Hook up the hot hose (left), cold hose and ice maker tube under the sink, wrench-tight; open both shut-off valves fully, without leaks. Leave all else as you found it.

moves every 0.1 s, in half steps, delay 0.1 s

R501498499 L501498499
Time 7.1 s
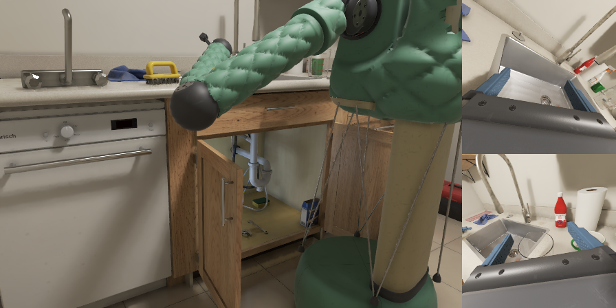C516 R635468725408513537537495593110e755553657 L479505625483519597588459524110e478528451

B497501499
B491505497
R502494494 B482510493
B472514490
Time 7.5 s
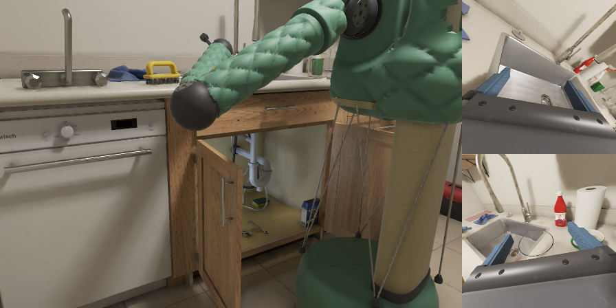C516 R636468724408513537537496593110e756553655 L480506624483519597588459523110e478528450

B463518487
B455523484
B449527481
L498498496 B445529480
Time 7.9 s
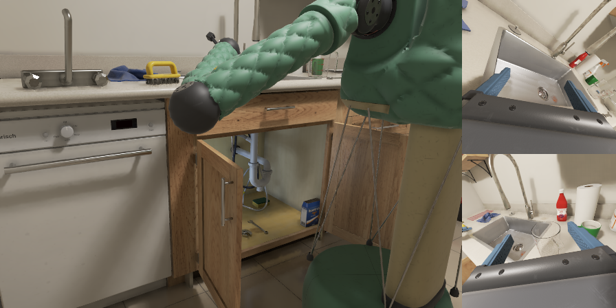C516 R649467705410513541541496591110e764553634 L489505612487519597589459520110e480528440

B440531479
B437533477
B436534477
B437533477
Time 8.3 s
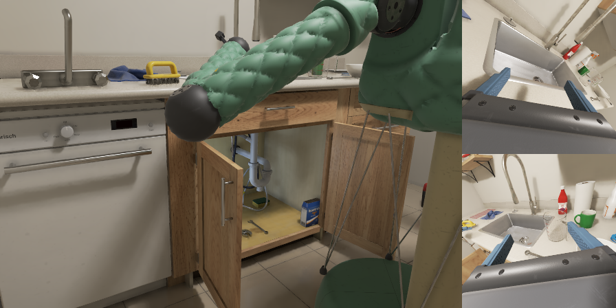C516 R666468677413513547547496588110e776553600 L500505594493519598590459514110e480528423

B440531479
B444529480
B450526482
B456523484
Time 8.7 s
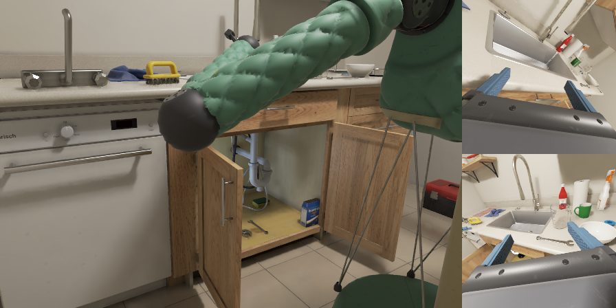C516 R681467648416513552552496585110e787553565 L511505576499519598591459509110e480528406

B465518487
B472515490
B482509494
hold
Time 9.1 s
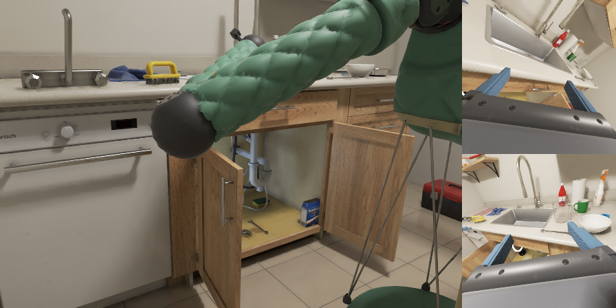C516 R688467631417513555555495584110e792553542 L516505565503519598591459505110e479528396

hold
hold
hold
hold
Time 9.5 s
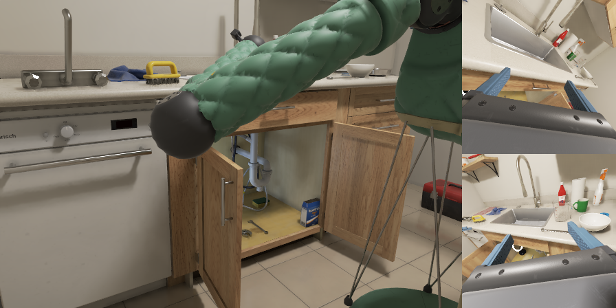C516 R689468631418513555555496583110e793553539 L516506565503519598591459505110e480528395

hold
hold
hold
R487500506494492510500 L495512509496500486500
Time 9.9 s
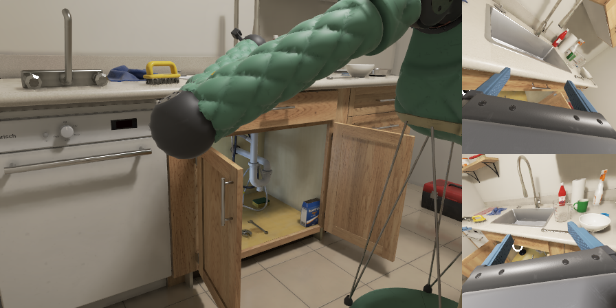C516 R689467630418513555555496583110e793553539 L516505564503519598591459505110e480528394

R474500513487482523500 L487528518491500467500
R459504520479472536500 L481546529487498451500
R449508524473468547500 L478556534483496442500e506530533
R445514524469468554500 L484558532479490435500e515546538
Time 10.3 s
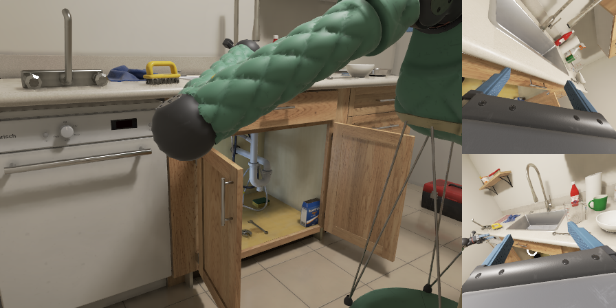C516 R683468634409502541541515590110e788556542 L513513569507524597577437510110e480530397

R447514520469472554500 L491554525477486436500e522556538
R447518516467476555500 L496548519477482439500e531566538
R446524513464480555500 L501548514477478439500e539574541
R446530511462484554500 L506546510476474441500e545576542
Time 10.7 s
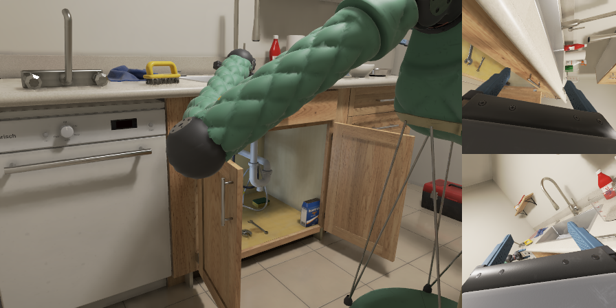C516 R671473639407473526511547587110e770571545 L511524575511535593539412528110e484541404

R447534509460486553500 L510544506477470443500
R447540504457490551500 L516540504477466443500
R448548503454492552500 L521540500477464443500
R450552499455496550500 L524538498477462448500
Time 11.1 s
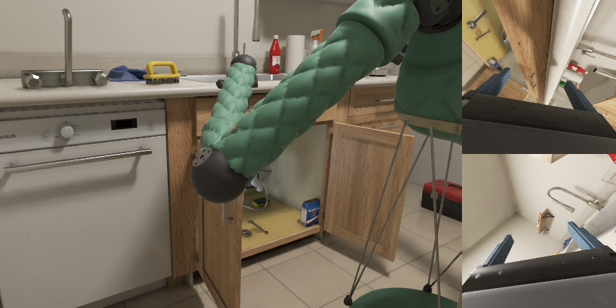C516 R660481640420449530481570569110e746587537 L514534576508546589492412546110e494557412

R449558496452498551500 L526538494479460449500e570576547
R448566491449500549500e407540408 L532538493479458449500e581578548
R449568489449502545500e429526411 L533538491479456451500
R446574485446504543500e452516415 L536536493481454452500
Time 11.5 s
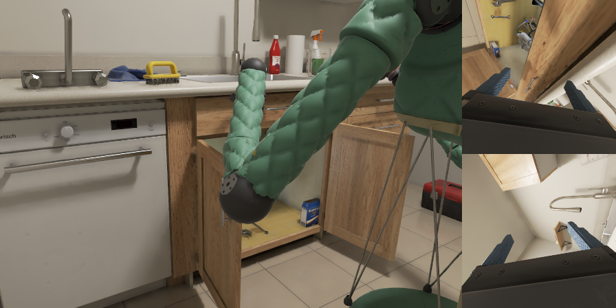C516 R648494640440437550453578542110e724598519 L519543575503557582447431549110e509572420

R445582483444504542500e479508428 L539540492483452453500
R446586478445504540500e507500447 L542542491485450454500
R446590474443504539500e517498462 L542544492486448455500
R445594471441502535500e512498470 L542548494490446457500
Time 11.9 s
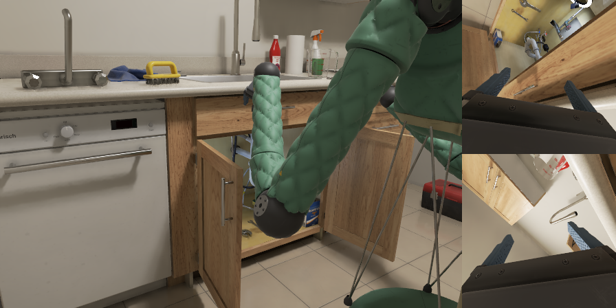C516 R637511636459447575431571513110e718600503 L527551574496566575414460531110e528586429

R441600466437502533500e494502471 L542552499492444458500
R437602464437500531500e480502470 L540558502495442460500
R437604462436498528500e472502473 L538564506496442466500
R436600459436494523500e475502483 L530560508499450474500
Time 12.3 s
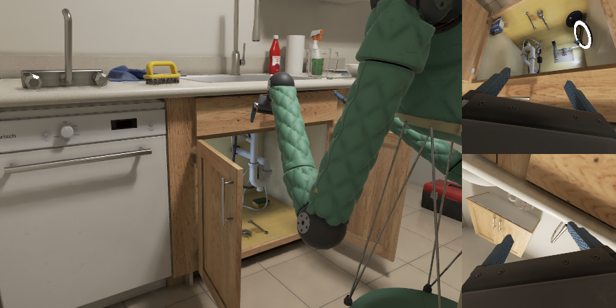C516 R624532629470477592416553485110e716600494 L535564574488572568401489494110e555597436

R435598456435492518500e477504496 L522548510503462483500
R433596455432488514500e482504515 L512528507502478492500
R437588457433484508500 L503508502501492498500
R438582460435480502500 L500498500
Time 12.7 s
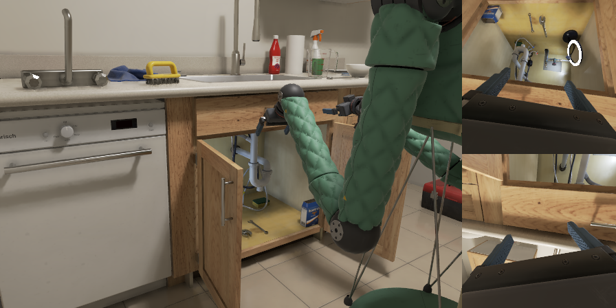C516 R611553620464517592413529460110e711601491 L539572575480573565404500471110e577601438

R441574462436476496500
R444562468437472489500
R453548473440470484500
R464532482452472484500
